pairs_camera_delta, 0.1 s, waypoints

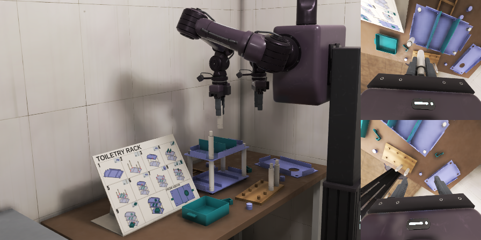R 355 -63 1880, 3 98 20, 1 -20 98, 72. L 169 -33 1756, 3 98 20, 51 -19 84, 21. Base. Camera 685, -3 -98 -20

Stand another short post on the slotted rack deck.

R: position x=+0 y=+0 z=+0 rotation rx=-0.2 ry=+0.0 rz=+0.0 | L: position x=-69 y=-18 z=+26 rotation rx=+0.2 ry=-1.5 rz=+0.0 grip=-21 | base forward=+0 left=+0 turn_left=+0.0
